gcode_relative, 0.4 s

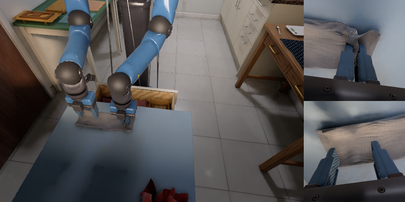R 520 -96 160, 0 1 -100, -1 100 1, 56. L 519 60 133, 0 0 -100, 0 100 0, 9. Base. Camera 892 199 727, -65 -5 -76, -11 99 3

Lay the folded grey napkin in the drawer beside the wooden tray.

T1 G91 G1 X1.0 Y3.6 Z-15.7 A-0.4 B-0.1 C-0.5 S55.7
T2 G91 G1 X0.0 Y0.0 Z0.0 A0.0 B0.0 C0.0 S6.7
